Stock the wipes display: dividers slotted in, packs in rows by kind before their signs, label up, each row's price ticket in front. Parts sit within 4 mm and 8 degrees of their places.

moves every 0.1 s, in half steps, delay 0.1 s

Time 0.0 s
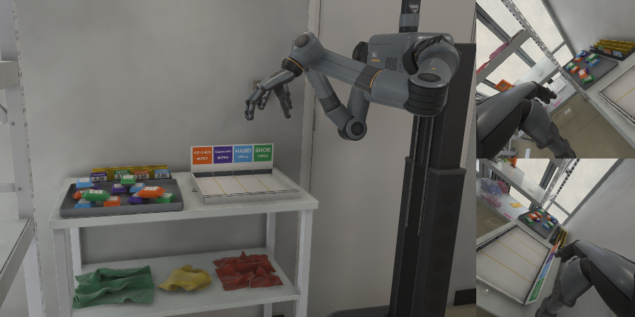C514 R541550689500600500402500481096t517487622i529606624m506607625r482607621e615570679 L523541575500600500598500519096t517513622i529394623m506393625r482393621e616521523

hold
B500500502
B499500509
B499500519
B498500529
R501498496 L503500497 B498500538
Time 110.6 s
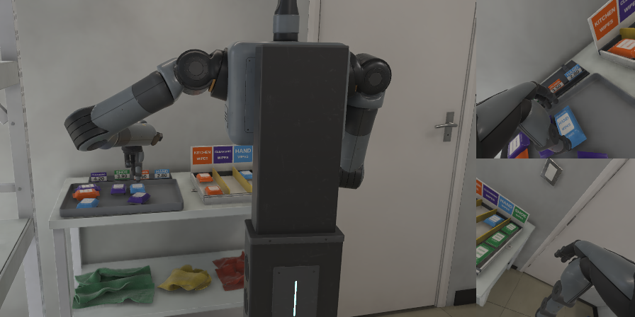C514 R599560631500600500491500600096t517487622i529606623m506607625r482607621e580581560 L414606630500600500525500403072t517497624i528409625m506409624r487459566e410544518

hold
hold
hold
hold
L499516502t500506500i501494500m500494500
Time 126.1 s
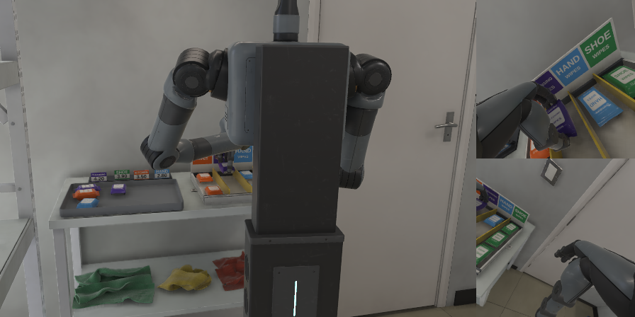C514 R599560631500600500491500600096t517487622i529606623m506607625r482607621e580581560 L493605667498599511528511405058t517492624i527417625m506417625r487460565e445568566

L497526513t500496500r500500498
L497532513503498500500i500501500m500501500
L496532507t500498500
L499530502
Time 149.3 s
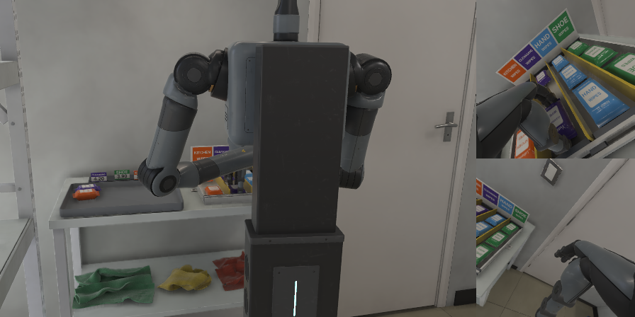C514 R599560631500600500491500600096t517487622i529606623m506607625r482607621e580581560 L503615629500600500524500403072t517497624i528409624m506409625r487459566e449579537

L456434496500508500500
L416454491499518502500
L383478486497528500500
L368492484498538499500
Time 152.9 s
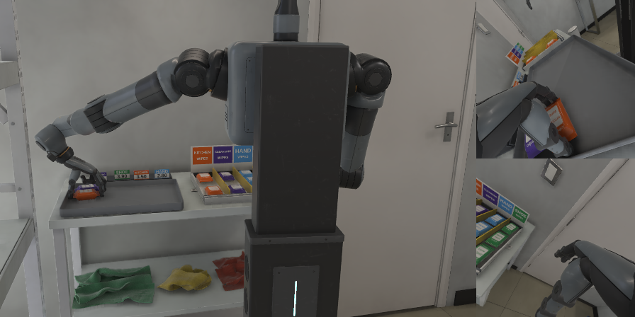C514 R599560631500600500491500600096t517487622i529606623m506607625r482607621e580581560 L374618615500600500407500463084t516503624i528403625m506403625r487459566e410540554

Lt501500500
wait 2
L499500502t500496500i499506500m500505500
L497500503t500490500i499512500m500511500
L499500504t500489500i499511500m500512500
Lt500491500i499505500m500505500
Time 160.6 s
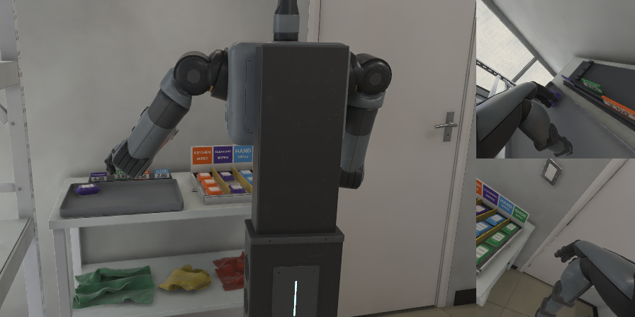C514 R599560631500600500491500600096t517487622i529606623m506607625r482607621e580581560 L400602633500600500600500503079t516501624i528406625m506406624r487459566e431568543

L381500485500444500500e488478551
L394506485500458500500e486476541
L415514488500476503500e488478526
L444518491500490503500e491486513
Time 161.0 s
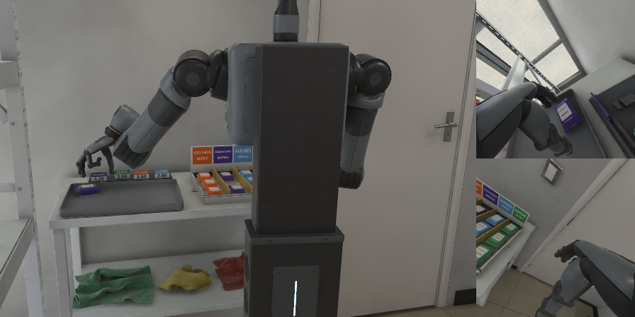C514 R599560631500600500491500600096t517487622i529606623m506607625r482607621e580581560 L377603630501600500593500538079t516501624i528406625m506406624r487459566e429564553

L473520495502496501500
L490514499
hold
hold
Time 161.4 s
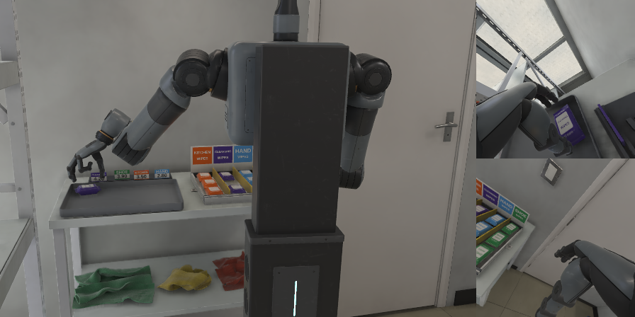C514 R599560631500600500491500600096t517487622i529606623m506607625r482607621e580581560 L371607630500600500591500541079t516501624i528406625m506406624r487459566e428562555

hold
hold
L511504502501500496500
L520508507502500491500
L526510509505502488500
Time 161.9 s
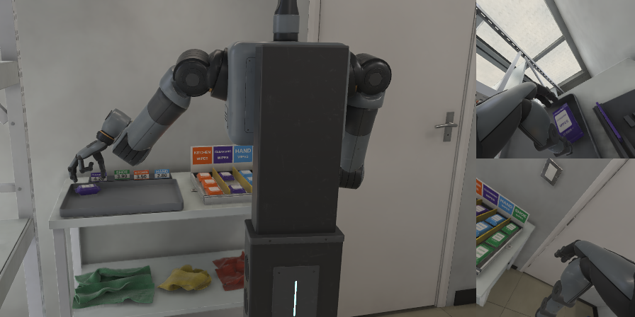C514 R599560631500600500491500600096t517487622i529606623m506607625r482607621e580581560 L373607630502600501591498541079t516501624i528406625m506406624r487459566e428562555

L526512509505502488500
L517516504502500491500
L509518502
L503518503501500498500
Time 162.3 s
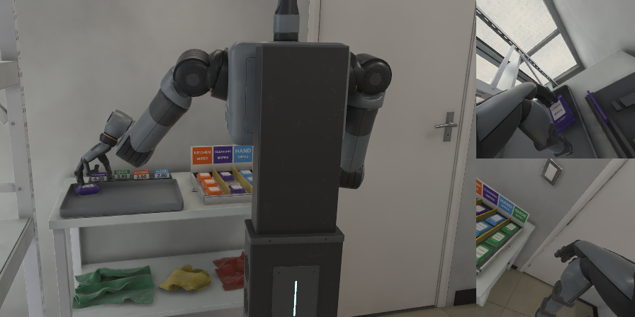C514 R599560631500600500491500600096t517487622i529606623m506607625r482607621e580581560 L377610632509600503591490540079t516501624i528406625m506406624r487459566e430564555

L503514503
L510508503
L518504507
L521502510
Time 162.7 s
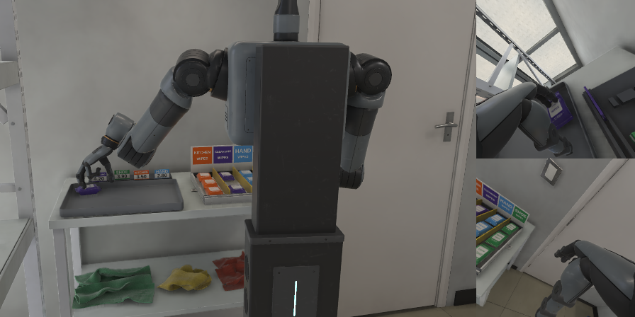C514 R599560631500600500491500600096t517487622i529606623m506607625r482607621e580581560 L379612632509600504591490540080t516501624i528405625m506405624r487459566e431565556

L519502509
L512492505
L503482500500500500500i500502500
L484478491498500506500
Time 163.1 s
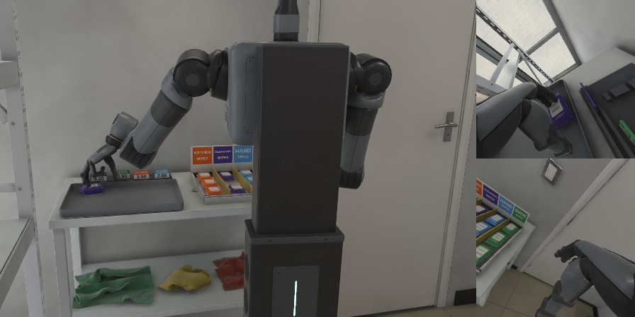C514 R599560631500600500491500600096t517487622i529606623m506607625r482607621e580581560 L382611634509600504591490540080t516501624i528405625m506405624r487459566e432565556

L468480485495500512500i500501500
L465488486494500513500
L474494488495500509500i500499500
L487498494
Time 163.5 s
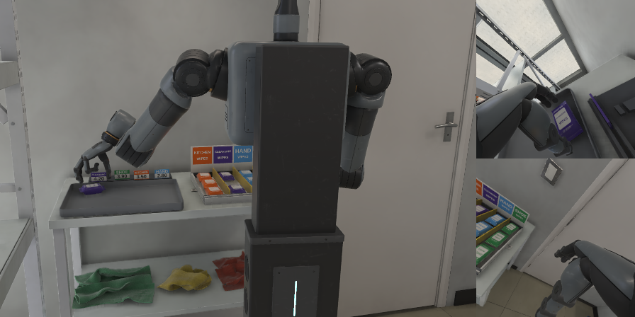C514 R599560631500600500491500600096t517487622i529606623m506607625r482607621e580581560 L375608631501600500592499540079t516501624i528406625m506406624r487459566e430564555

hold
hold
hold
hold
L498516499502496501500t500502500i500497500m500497500
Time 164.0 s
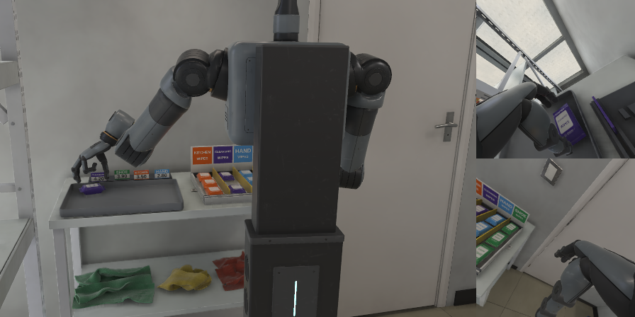C514 R599560631500600500491500600096t517487622i529606623m506607625r482607621e580581560 L375608630501600500592500540079t516501624i528406625m506406624r487459566e429564555

L496530499502494501500
L497538500
L500536500
L501530498
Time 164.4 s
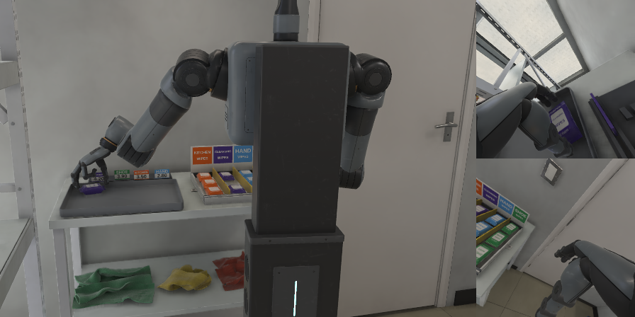C514 R599560631500600500491500600096t517487622i529606623m506607625r482607621e580581560 L374614630500600500591500542084t516503624i528403625m506403625r487459566e430564556

L500520500
L500512500
hold
hold
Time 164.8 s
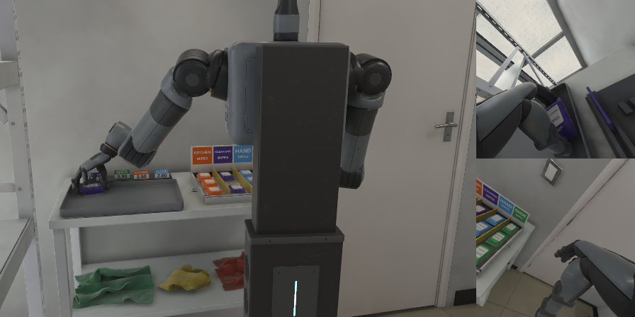C514 R599560631500600500491500600096t517487622i529606623m506607625r482607621e580581560 L374618630500600500591500542084t516503624i528403625m506403624r487459566e432565557

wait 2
Lt501495500i499506500m500506500
Lt501490500i499511500m500511500
L500502500t500489500i499512500m500512500
Lt500499500i500501500m500501500
L500500500t500495500i500502500m500502500r500500498
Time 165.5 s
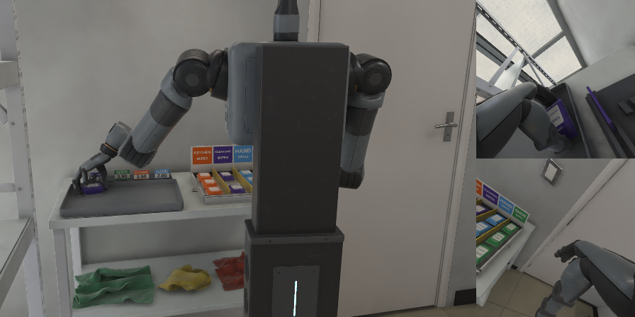C514 R599560631500600500491500600096t517487622i529606623m506607625r482607621e580581560 L374618630500600500591500542066t517495624i527413625m506412625r487459566e432565556

Lt500495500i500503500m500503500r500500497e494496498
hold
L500496500t500496500r500500497
L500482500t500495500i500503500m500503500r500500497
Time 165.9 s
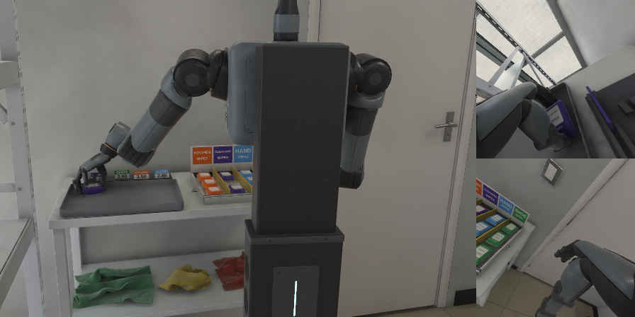C514 R599560631500600500491500600096t517487622i529606623m506607625r482607621e580581560 L374618630500600500591500542061t517492624i527415625m506414625r487459563e431564556

L503462500
L517440502500504500500i500503500m500503500r500499498
L540428506500510500500t500495500i500503500m500503500
L577444511500522500500t500496500
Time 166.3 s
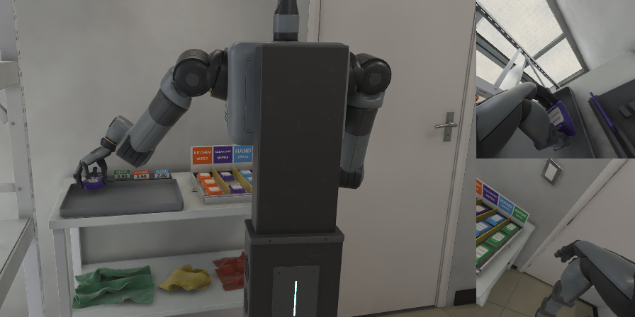C514 R599560631500600500491500600096t517487622i529606623m506607625r482607621e580581560 L377609631500600501591500540057t517490624i527416625m506416625r487459560e430564554

L609470517498536499500t500497500e512520468
L625490518498550499500t500498500r500500501e511522459
L629498519498558499500t500499500r500501502e510518458
L629502519498562499500e509514462
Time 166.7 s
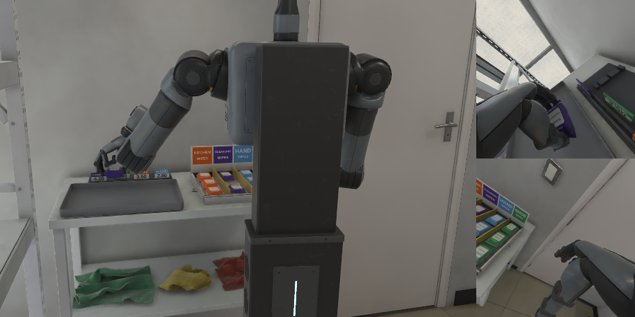C514 R599560631500600500491500600096t517487622i529606623m506607625r482607621e580581560 L396602633500600500598500517056t517489624i527417625m506417625r487458560e432568548

L629502519498564499500r500501502e508510470
L629502519500564500500t500499500i500501500r500500502e504508477
L629500522501564498500r500500502e502504486
L628500520500564497500r500500502e501502493
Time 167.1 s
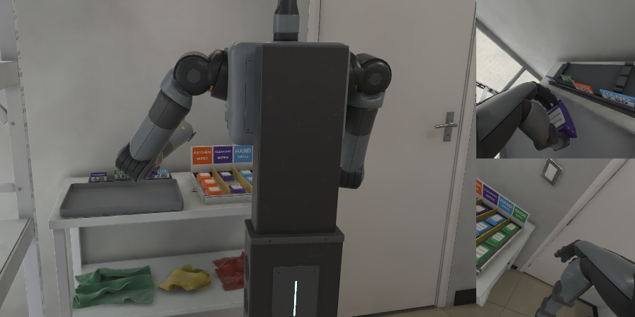C514 R599560631500600500491500600096t517487622i529606623m506607625r482607621e580581560 L424602637499600500596501471057t516490624i527417625m506417625r487459563e433570541

L628500520498564499500m500501500e500500503
L629502519498564499500e501498511
L628502520500564497500e503498518
L628500520500564497500e505498525
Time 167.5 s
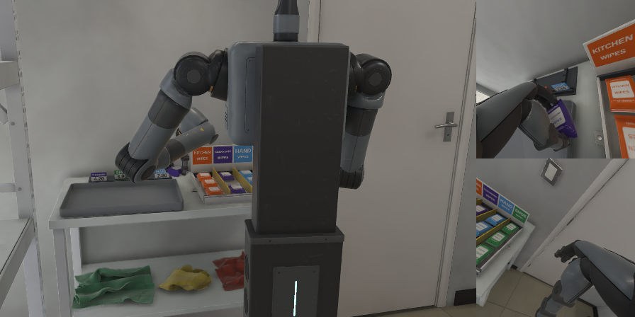C514 R599560631500600500491500600096t517487622i529606623m506607625r482607621e580581560 L451602641499600499572500431058t516491624i527417625m506417625r487459565e433570542

L628500520501562498500r500500501e508498533
L626500519501554498500e517500541
L621502519500544497500e526504546
L603504518500530497500
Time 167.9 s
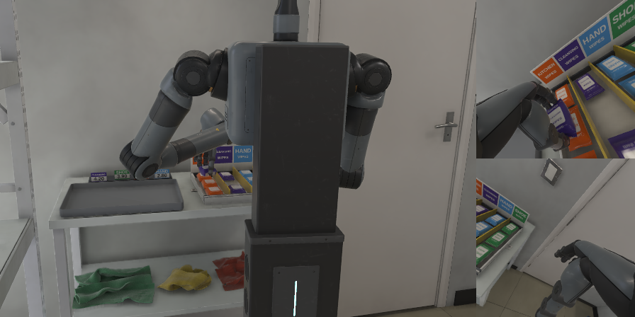C514 R599560631500600500491500600096t517487622i529606623m506607625r482607621e580581560 L478602645499600500536500407058t516491624i527417625m506417625r487459565e436570549

L580508514500516500500
L553512509500508500500
L531514503
L514510502
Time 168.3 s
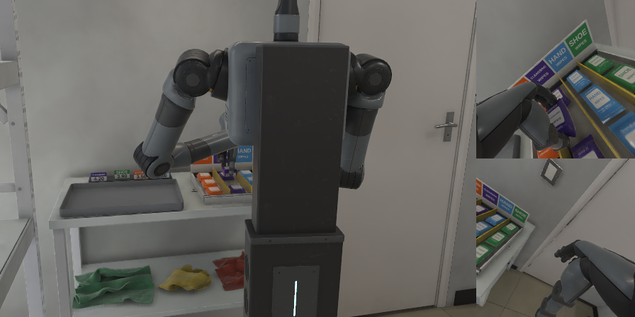C514 R600560631500600500491500600096t517487622i529606623m506607625r482607621e580581560 L496604648499600499521500402058t516491624i527417625m506417625r487459565e443572556

L503504500501500498500
L500500500
hold
hold
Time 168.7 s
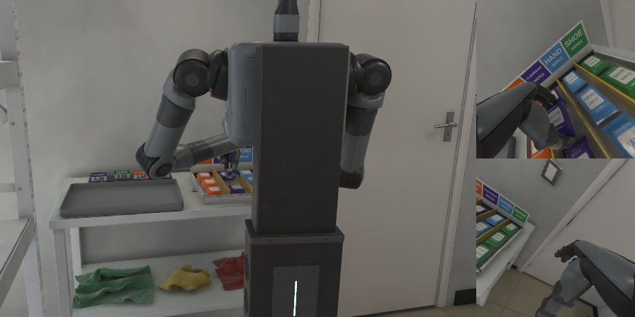C514 R599560631500600500491500600096t517487622i529606623m506607625r482607621e580581560 L498605648500600500520500402058t516491624i527417625m506417625r487459565e444572556

hold
L497518500
L497536500500498500500
L499542502
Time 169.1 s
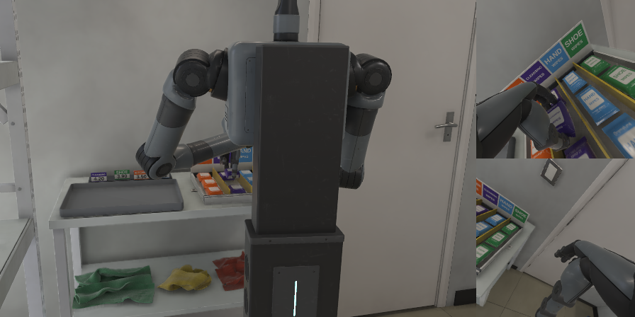C514 R599560631500600500491500600096t517487622i529606623m506607625r482607621e580581560 L498607648500600500520500402058t516491624i527417625m506417625r487459565e444572556

L499536504
L498530509
L498522509
L499512504
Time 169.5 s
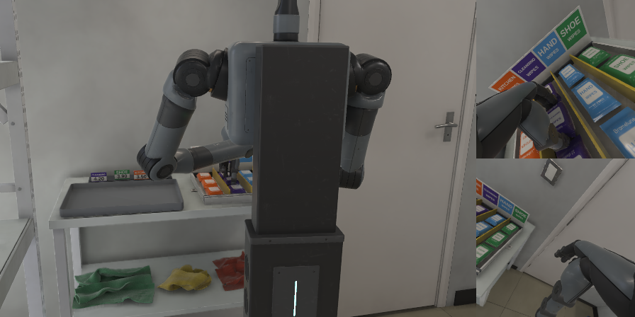C514 R599560631500600500491500600096t517487622i529606623m506607625r482607621e580581560 L498615649500600500521500402058t516491624i527417625m506417625r487459565e445573555

L499504502
hold
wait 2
L500502500t500499500i500499500m500499500
Lt500504500i500495500m500495500
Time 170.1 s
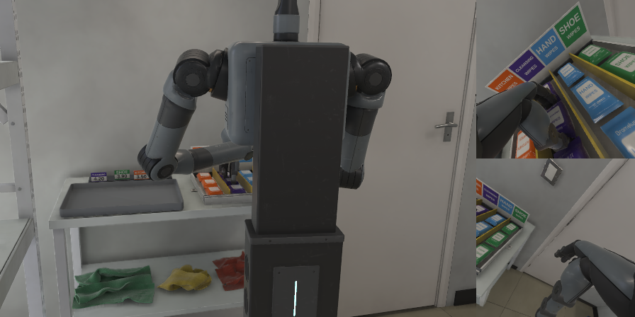C514 R599560631500600500491500600096t517487622i529606623m506607625r482607621e580581560 L498616650500600500521500402058t516491624i527417625m506417625r487459565e445573555

L501502498t500508500i501491500m500490500r500500501
L503502497t500508500i501491500m500490500
L503500497t501507500i501493500m500492500
L501500496t501503500i500497500m500494499
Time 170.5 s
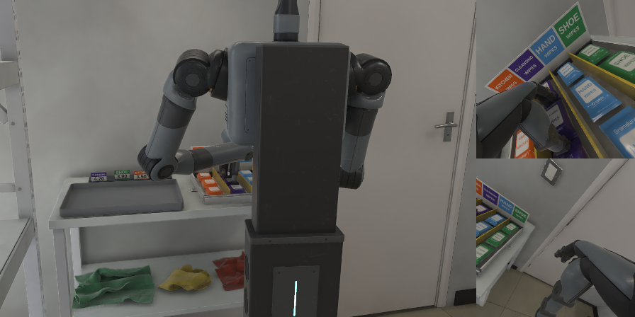C514 R599560631500600500491500600096t517487622i529606623m506607625r482607621e580581560 L498617649500600500521500402077t516500624i528407625m506407625r487459566e445573555

hold
L500498497
L500486500e493494505
L499472502e491492508
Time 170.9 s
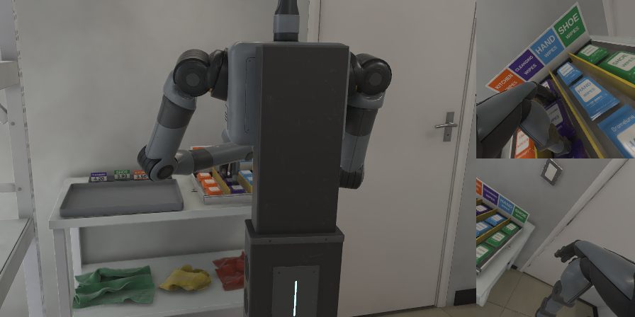C514 R599560631500600500491500600096t517487622i529606623m506607625r482607621e580581560 L498616649500600500521500402080t517501624i528406625m506403624r487459566e445574555

L494454500m500501500
L489446498500498500500m500502501
L473452495
L460468494500498500500m500502500
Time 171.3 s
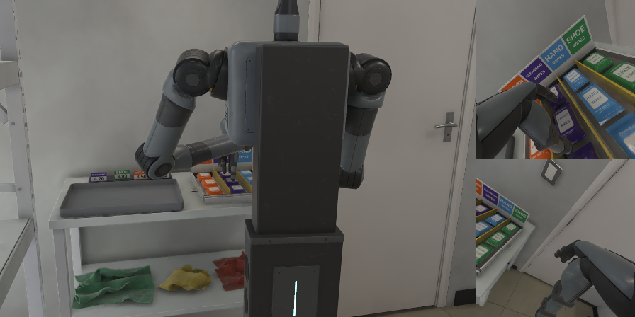C514 R599560631500600500491500600096t517487622i529606623m506607625r482607621e580581560 L496606649500600500522500402079t517501624i528406625m506404625r487459566e443572556

L461482496
L473488498500498500500
L489494498
L497498500
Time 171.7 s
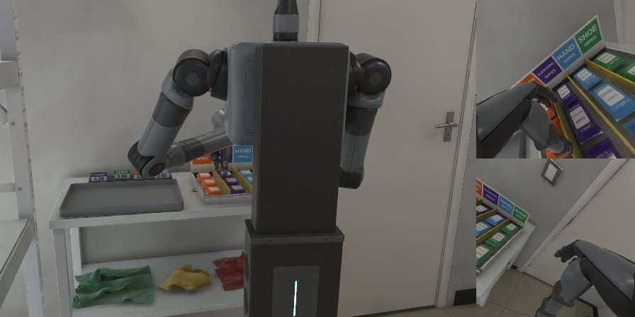C514 R599560631500600500491500600096t517487622i529606623m506607625r482607621e580581560 L489602648500600500523500403079t517501624i528406625m506406624r487459566e439571553

hold
hold
hold
L479500503t500496500i500505500m500506500
L455500506t500490500i499511500m500511500
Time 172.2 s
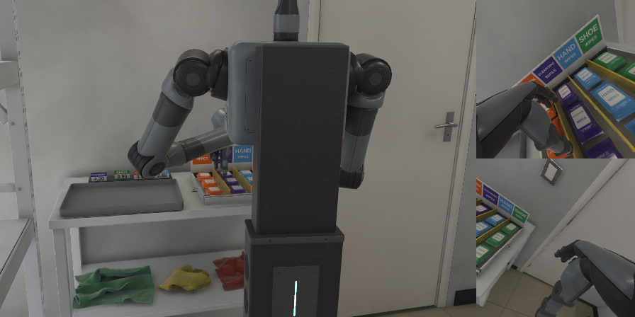C514 R599560631500600500491500600096t517487622i529606623m506607625r482607621e580581560 L489602648500600500523500403079t517501624i528406625m506406624r487459566e439571553

L427500508t500490500i499511500m500512500e460482482
L409500511t500490500i499511500m500512500e453476478
L399500513t500490500i499511500m500512500e456474475
L393500514498498499500t500490500i499512500m500512500e458472475
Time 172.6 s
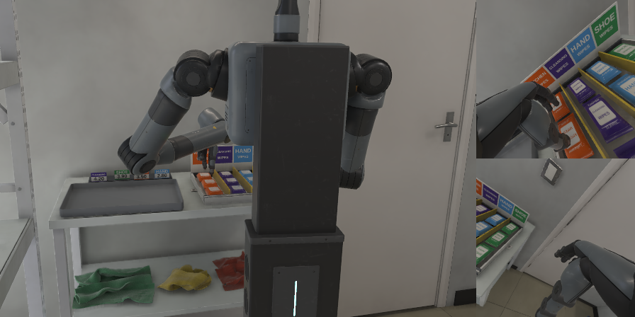C514 R599560631500600500491500600096t517487622i529606623m506607625r482607621e580581560 L472603650500600500523500403053t517489624i527419625m506421624r487459566e429566548

L393498514t500491500i499512500m500512500e460472479
L396498513t500490500i499511500m500510500e464472480
L396500513t500490500i499506500m500505500e468472483
L395500515t500499500m500501500e471472488
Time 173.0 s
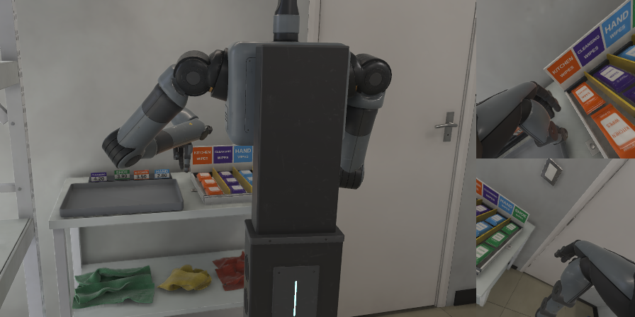C514 R599560631500600500491500600096t517487622i529606623m506607625r482607621e580581560 L449602654501600500524499403027t517478624i525434625m506435625r487459566e421560544

L393500514t500496499i500504499m500504499r500500498e474472491
L393498514502498501500t500496500i500501500m500501500r500500501e476472495
L395498515t500496499i500502499r500501500
L396500513t500495499i500502500m500501500r500500498
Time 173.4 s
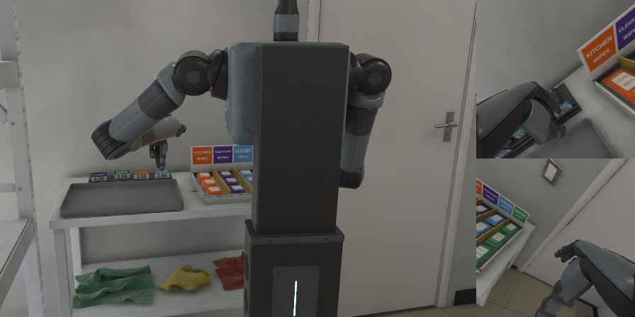C514 R599560631500600500491500600096t517487622i529606623m506607625r482607621e580581560 L426603657501600500525500403019t517472624i525437625m506437624r487460566e416554544

L396500513t500499500i500499500m500500501r500500501
L399498513500498500500t500496500i500501500m500502500r500499500
L407498513t499500500i500499500m500499500r500500502
L423500510i500499500
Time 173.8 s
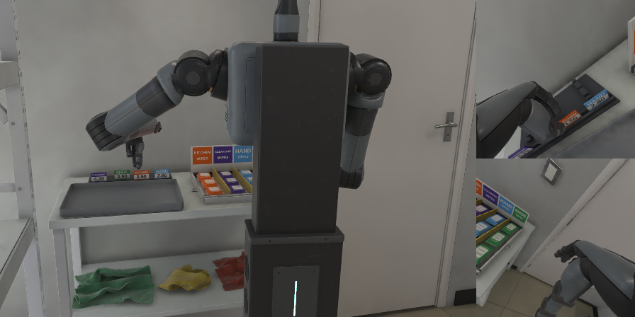C514 R599560631500600500491500600096t517487622i529606623m506607625r482607621e580581560 L407603659501600500525500403016t517470623i525437624m506437625r487460566e414550545

L444498507
L465498504
L483500501
hold
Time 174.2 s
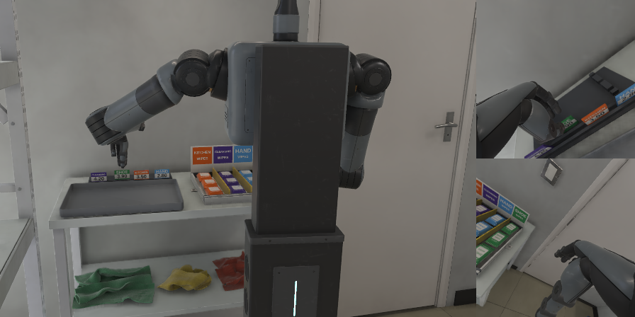C514 R599560631500600500491500600096t517487622i529606623m506607625r482607621e580581560 L394603661501600500525500403017t516470623i525436624m506436624r487460567e413547549

hold
hold
hold
L521500500t500507500i501494500m500494500
L544500498t500510500i501491500m500491500
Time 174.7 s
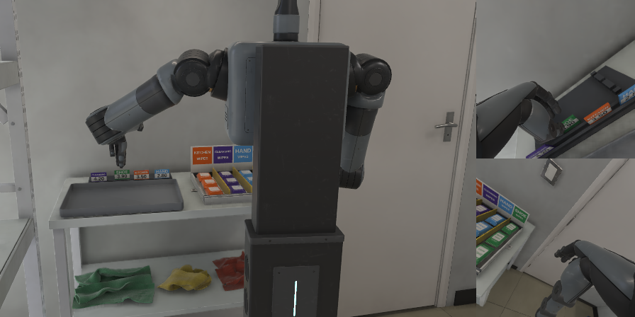C514 R599560631500600500491500600096t517487622i529606623m506607625r482607621e580581560 L393603661501600500525500403018t516470623i525436624m506436624r487460567e413547549

L569500499
L589500500500502500500
L601498500m500498500
L603500499500502500500
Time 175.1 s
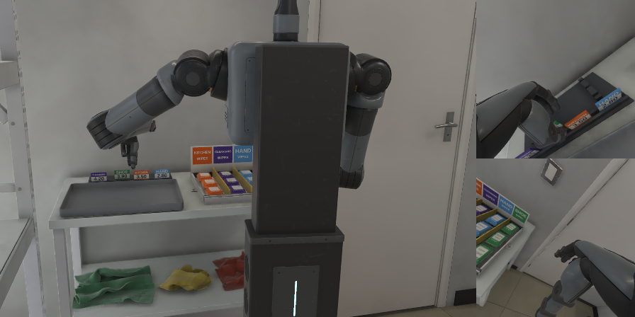C514 R599560631500600500491500600096t517487622i529606623m506607625r482607621e580581560 L407603661501600500525500403035t516479623i526428624m506428625r487460567e414550547

L603502499499502502500e515518505
L603500499
L603500499500502500500
L603500499
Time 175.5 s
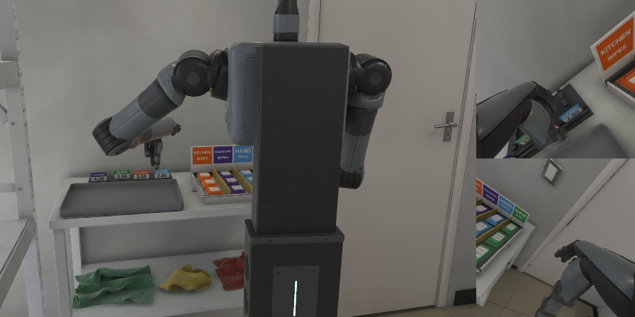C514 R599560631500600500491500600096t517487622i529606623m506607625r482607621e580581560 L429603661500600500524500403036t516480623i526427625m506427625r487460567e418555548

L603500499498504499500
L603500499
L603500499500502500500
L601502500
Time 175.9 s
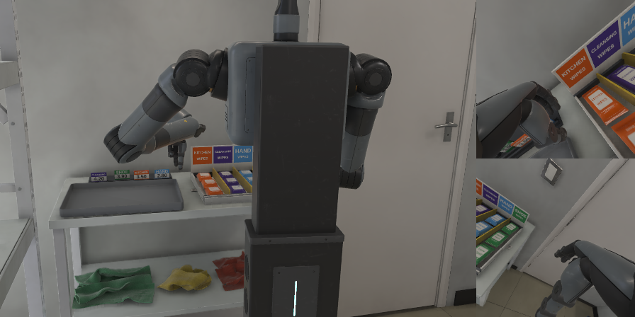C514 R599560631500600500491500600096t517487622i529606623m506607625r482607621e580581560 L451603661500600500522500402036t516480623i526427625m506427625r487460567e425561552

L588506499500502500500
L569514499
L545518499
L523520498
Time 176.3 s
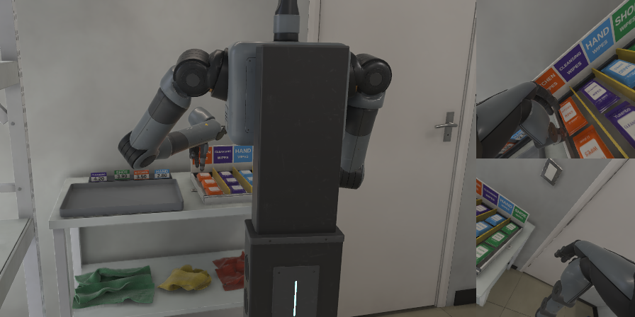C514 R600560631500600500491500600096t517487622i529606623m506607625r482607621e580581560 L472604660500600500521500402036t516480623i526427625m506427625r487460567e434566557

L508514499
hold
hold
hold
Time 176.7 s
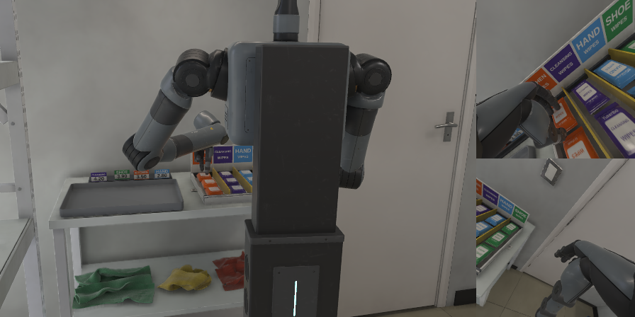C514 R599560631500600500491500600096t517487622i529606623m506607625r482607621e580581560 L474607660500600500521500402036t516480623i526427625m506427625r487460567e435567557

hold
L498502506504500501500e494496498
L497506510511500502500
L495510512516500503500
L498514509514500502500
